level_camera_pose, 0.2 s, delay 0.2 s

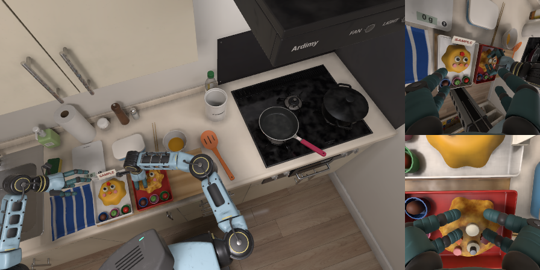R -363 1130 337, -14 99 -4, -29 0 96, 31, tips 18 -24 109, 19 23 109, -19 24 109, -19 -24 109. L -561 951 268, 47 85 24, 75 -53 39, 86, tips 19 51 131, 19 -51 131, -19 -51 131, -19 51 131. Base. Camera 2061, -5 89 45, 100 5 0
R409782334486599496471500596031t500500500i500500500m500500500r500500500 L360738317547585524575447539086t500500500i500500500m500500500r500500500 B500500500

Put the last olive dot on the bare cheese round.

R423776342482596480439505579031 L360738317547585524575447539087i500499500
